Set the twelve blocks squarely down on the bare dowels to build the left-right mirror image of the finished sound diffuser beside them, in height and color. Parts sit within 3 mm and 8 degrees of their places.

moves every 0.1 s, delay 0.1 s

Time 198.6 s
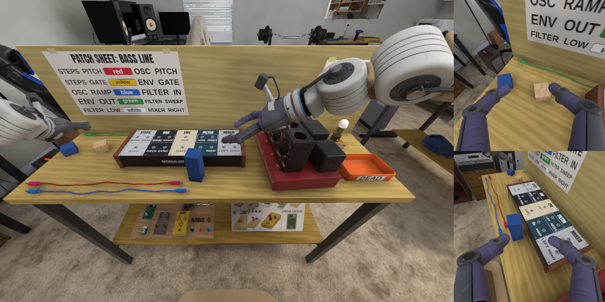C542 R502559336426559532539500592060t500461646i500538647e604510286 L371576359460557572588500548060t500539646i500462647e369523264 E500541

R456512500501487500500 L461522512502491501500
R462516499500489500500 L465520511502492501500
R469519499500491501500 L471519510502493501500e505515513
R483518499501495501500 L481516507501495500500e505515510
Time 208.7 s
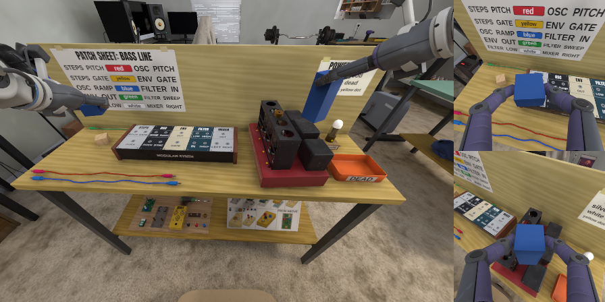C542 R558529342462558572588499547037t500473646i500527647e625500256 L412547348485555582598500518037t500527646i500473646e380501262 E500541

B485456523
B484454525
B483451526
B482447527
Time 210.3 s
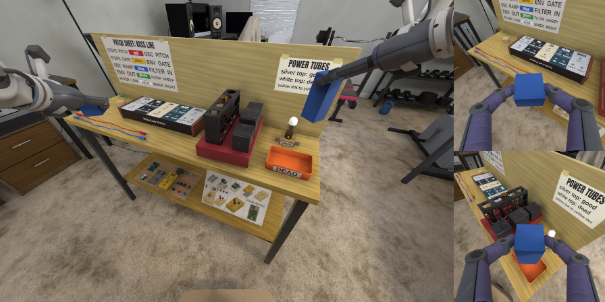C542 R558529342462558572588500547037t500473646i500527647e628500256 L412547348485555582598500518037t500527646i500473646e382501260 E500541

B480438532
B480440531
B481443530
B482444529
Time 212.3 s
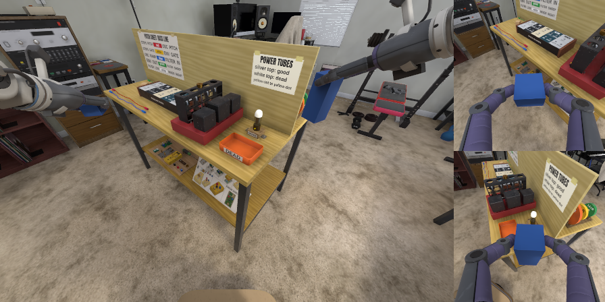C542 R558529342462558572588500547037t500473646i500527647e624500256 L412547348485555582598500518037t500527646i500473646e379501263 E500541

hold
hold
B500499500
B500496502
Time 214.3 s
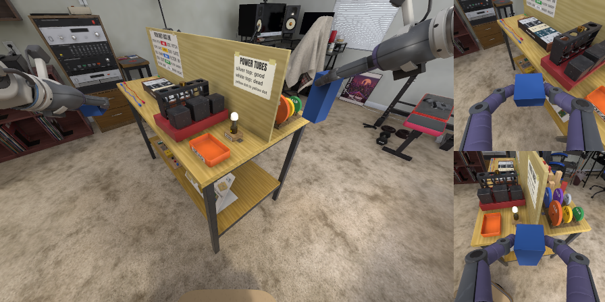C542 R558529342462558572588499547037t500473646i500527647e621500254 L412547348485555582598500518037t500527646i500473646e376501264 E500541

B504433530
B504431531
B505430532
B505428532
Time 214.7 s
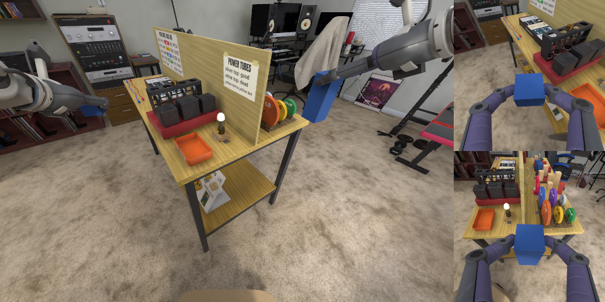C542 R558529342462558572588500547037t500473646i500527647e621500254 L412547348485555582598500518037t500527646i500473646e376501264 E500541

B505426533
B504427533
B504426533
B505426533
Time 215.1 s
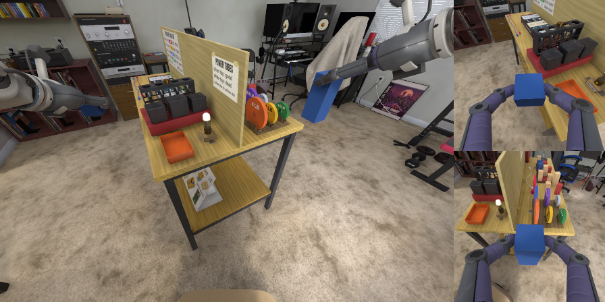C542 R558529342462559572588500547037t500473646i500527647e621500254 L412547348485555582598500518037t500527646i500473646e376501264 E500541

B505427533
B505426533
B505427533
B504429532
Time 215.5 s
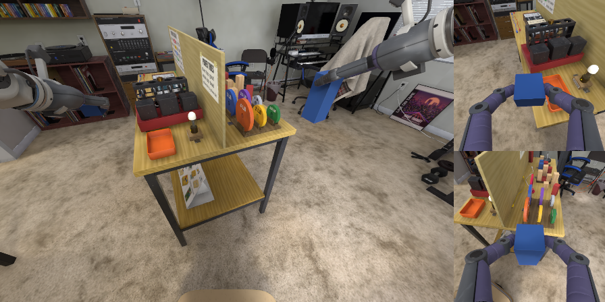C542 R558529342462558572588500547037t500473646i500527647e621500254 L412547348485555582598500518037t500527646i500473646e376501264 E500541

B504430531
B504430531
B504433531
B504435529
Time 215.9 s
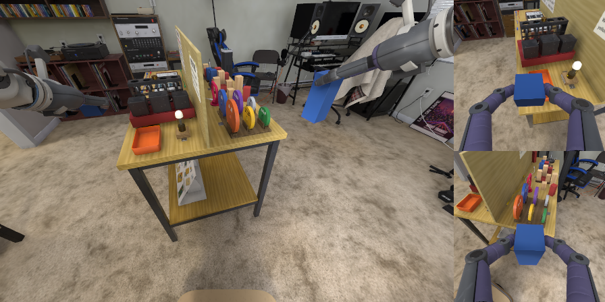C542 R558529342462558572588500547037t500473646i500527647e621500254 L412547348485555582598500518037t500527646i500473646e376501264 E500541

B504438528
B504441527
B503444525
B503445524
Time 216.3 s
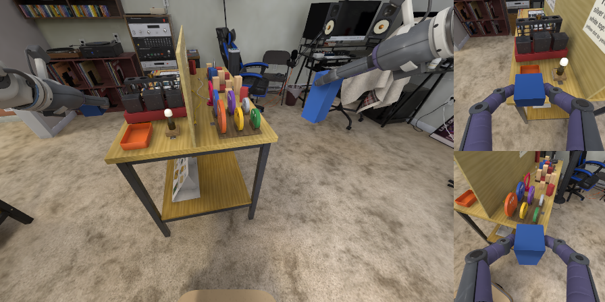C542 R558529342462558572588500547037t500473646i500527647e621500254 L412547348485555582598500518037t500527646i500473646e376501264 E500541

B503449523
B502452522
B502457519
B502460518
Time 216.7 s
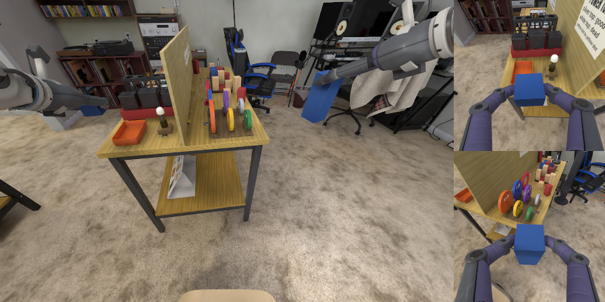C542 R558529342462558572588500547037t500473646i500527647e622500255 L412547348485555582598500518037t500527646i500473646e377501263 E500541

B502465516
B502468514
B501472512
B501477510
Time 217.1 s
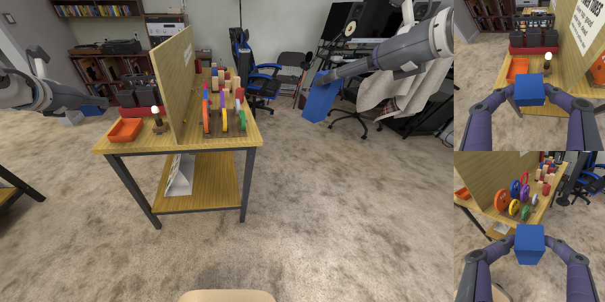C542 R558529342462558572588500547037t500473646i500527647e624500256 L412547348485555582598500518037t500527646i500473646e379501262 E500541

B501482509
B500486507
B500491504
B500495502
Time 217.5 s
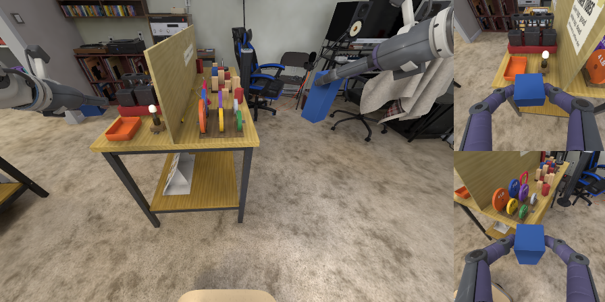C542 R558529342462558572588500547037t500473646i500527647e624500255 L412547348485555582598500518037t500527646i500473646e378501262 E500541

B500497501
B500496502
B501492504
B501486507
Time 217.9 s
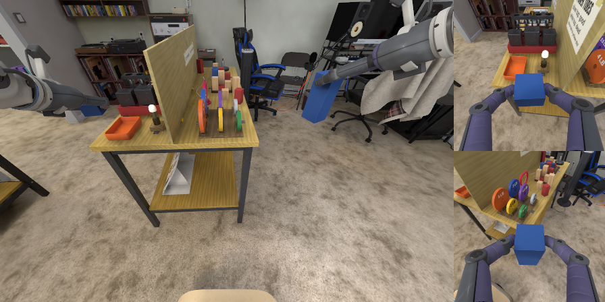C542 R558529342462558572588499547037t500473646i500527647e624500255 L412547348485555582598500518037t500527646i500473646e379501263 E500541

B501481509
B501477511
B501473513
B501468516
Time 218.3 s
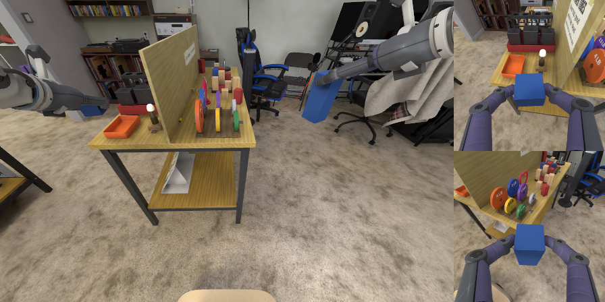C542 R558529342462558572588500547037t500473646i500527647e623500255 L412547348485555582598500518037t500527646i500473646e378501263 E500541

B502464517
B502460519
B502456521
B503453523
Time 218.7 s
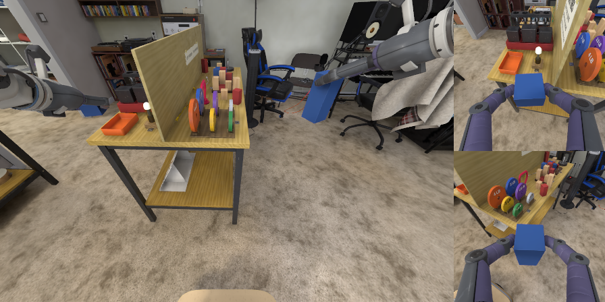C542 R558529342462559572588499547037t500473646i500527647e622500255 L412547348485555582598500518037t500527646i500473646e377501263 E500541

B503450525
B503446526
B503443528
B504439530
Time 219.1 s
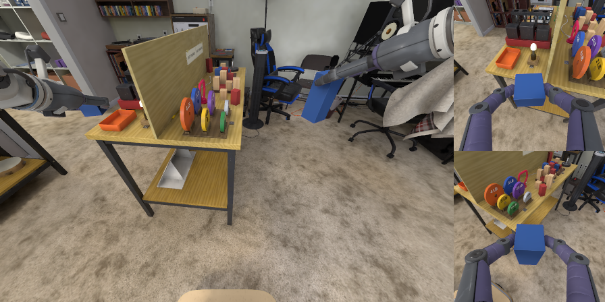C542 R558529342462558572588499547037t500473646i500527647e622500254 L412548348485555582598500518037t500527646i500473646e377501264 E500541

B504436531
B504436531
B504432533
B504431533
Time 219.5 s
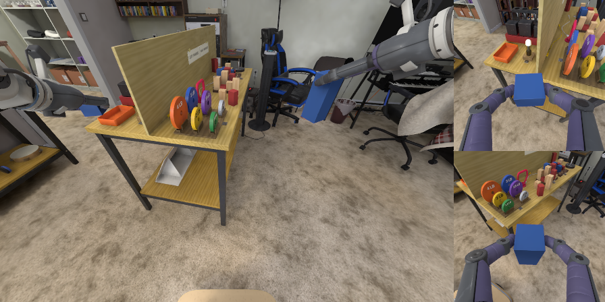C542 R558529342462558572588499547037t500473646i500527647e621500254 L412547348485555582598500518037t500527646i500473646e376501264 E500541

B505430534
B505428535
B505425536
B505427535
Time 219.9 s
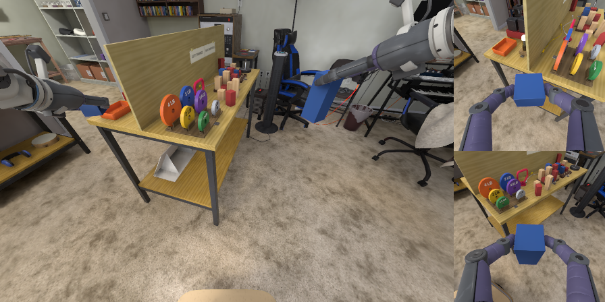C542 R558528342462559572588499547037t500473646i500527647e625500256 L412548348485555582598500518037t500527646i500473646e380501263 E500541

B505426536
B505427535
B505426536
B505425537
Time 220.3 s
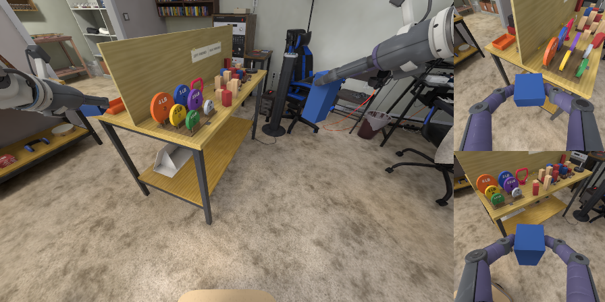C542 R558529342462558572588500547037t500473646i500527647e624500256 L412547348485555582598500518037t500527646i500473646e379501263 E500541

B505427535
B505427535
B504429535
B504430535
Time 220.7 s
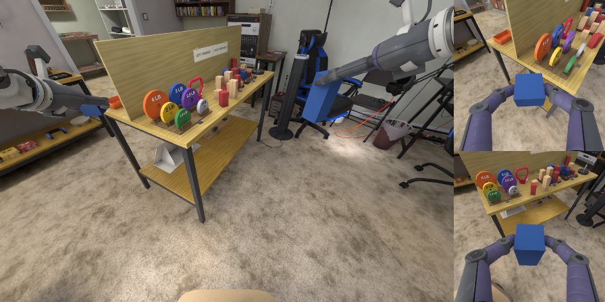C542 R558529342462558572588500547037t500473646i500527647e621500254 L412547348485555582598500518037t500527646i500473646e376501264 E500541

B504434532
B504435531
B504437530
B504440529
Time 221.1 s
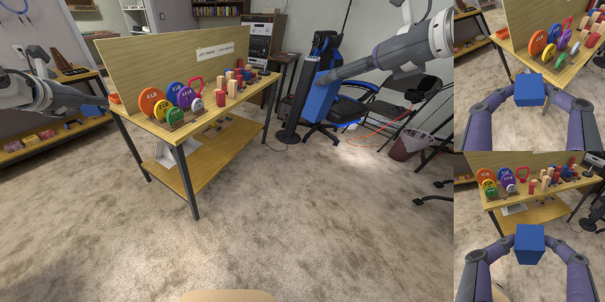C542 R558529342462558572588500547037t500473646i500527647e624500256 L412547348485555582598500518037t500527646i500473646e379501263 E500541

B504444527
B503446526
B503449525
B503453523
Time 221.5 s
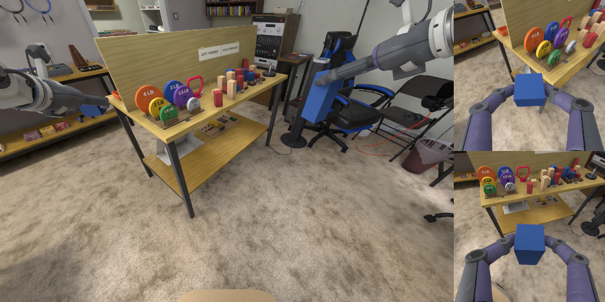C542 R558529342462558572588500547037t500473646i500527647e622500254 L412547348485555582598500518037t500527646i500473646e377501264 E500541

B502456522
B502459520
B502463518
B502468515
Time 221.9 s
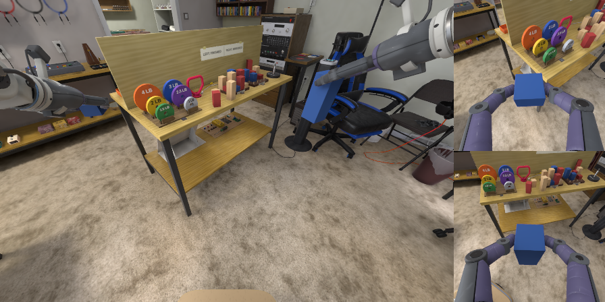C542 R558529342462558572588500547037t500473646i500527647e622500255 L412547348485555582598500518037t500527646i500473646e377501263 E500541

B501472513
B501476512
B501480510
B501486507
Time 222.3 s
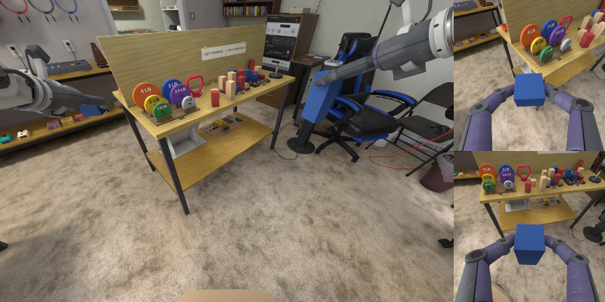C542 R558529342462558572588500547037t500473646i500527647e623500255 L412547348485555582598500518037t500527646i500473646e378501263 E500541

B500490505
B500494503
hold
hold
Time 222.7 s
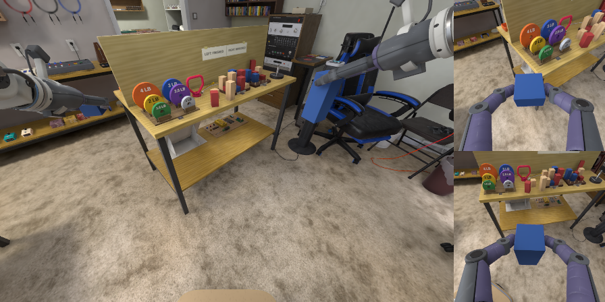C542 R558529342462558572588500547037t500473646i500527647e624500256 L412547348485555582598500518037t500527646i500473646e379501262 E500541

hold
Lt500490497i500512497
hold
hold
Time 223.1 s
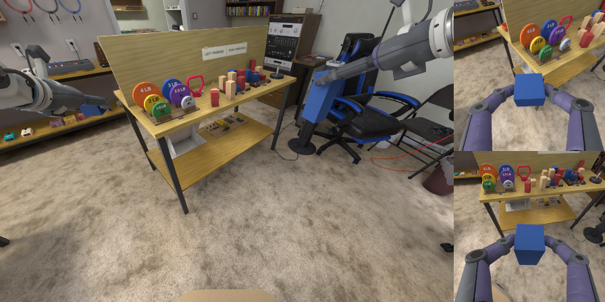C542 R558529342462558572588500547037t500473646i500527647e624500256 L412547348485555582598500518037t500527646i500473646e379501262 E500541

B501499500
B502498501
B505495501
B508492501
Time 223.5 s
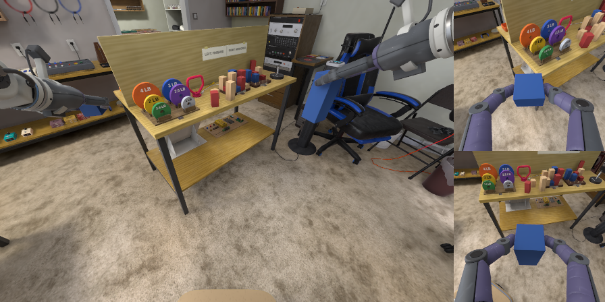C542 R558529342462558572588500547037t500473646i500527647e624500256 L412547348485555582598500518037t500527646i500473646e379501262 E500541

B512489502
B514487503
B517484504
B520481504
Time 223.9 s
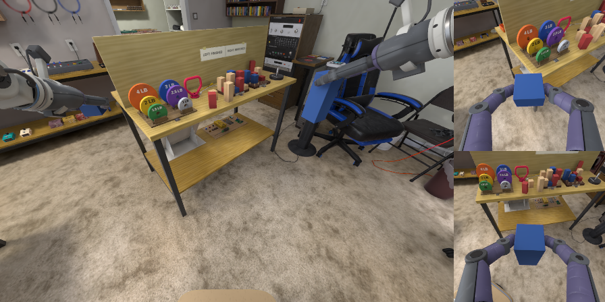C542 R558529342462558572588500547037t500473646i500527647e624500255 L412548348485555582598500518037t500527646i500473646e379501262 E500541

B523479505
B525477505
B527474506
B530471507
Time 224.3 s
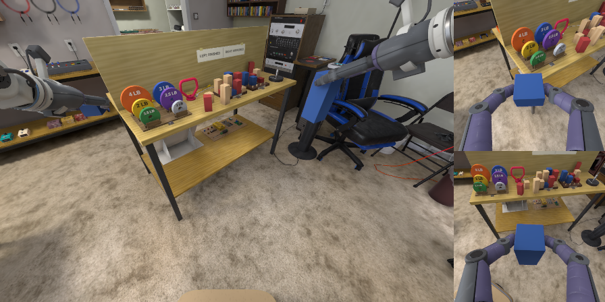C542 R558529342462558572588500547037t500473646i500527647e624500256 L412547348485555582598500518037t500527646i500473646e379501263 E500541

B533469507
B536467507
B537465507
B539463508
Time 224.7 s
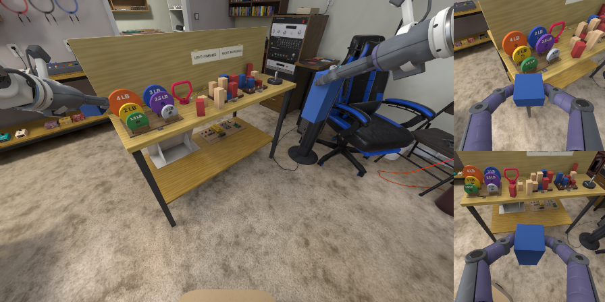C542 R558529342462558572588500547037t500473646i500527647e623500254 L412547348485555582598500518037t500527646i500473646e378501261 E500541

B542461509
B543460509
B544458509
B545458509
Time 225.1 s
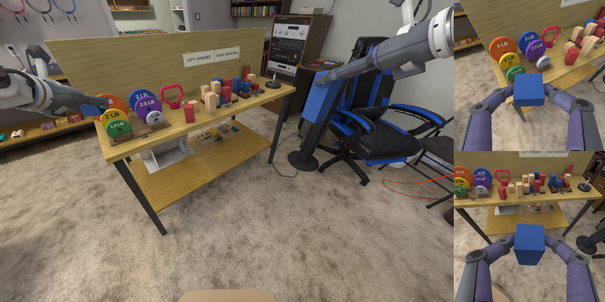C541 R558529342462558572588499547037t500473646i500527647e625500256 L412547348485555582598500518037t500527646i500473646e380501263 E500541

B548455510
B548455510
B550453511
B550453511
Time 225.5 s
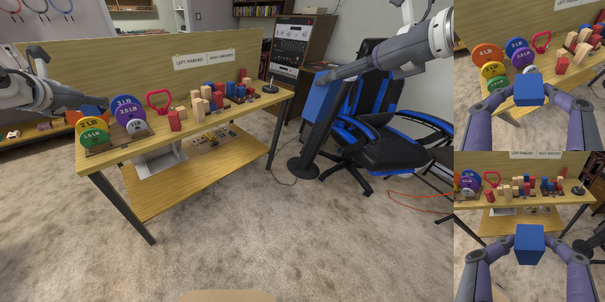C542 R558529342462558572588500547037t500473646i500527647e624500256 L412547348485555582598500518037t500527646i500473646e379501263 E500541

B550453510
B552452510
B552452511
B553451511
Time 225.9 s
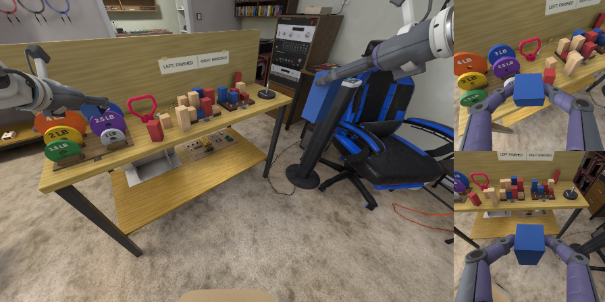C542 R558529342462558572588500547037t500473646i500527647e622500252 L412547348485555582598500518037t500527646i500473646e377501260 E500541

B552451511
B551452511
B551452511
B551453510
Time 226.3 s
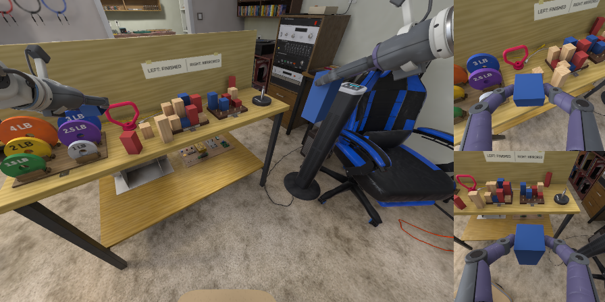C542 R558529342462558572588500547037t500473646i500527647e622500252 L412547348485555582598500518037t500527646i500473646e377501260 E500541

B551453510
B548455510
B548455510
B547456510
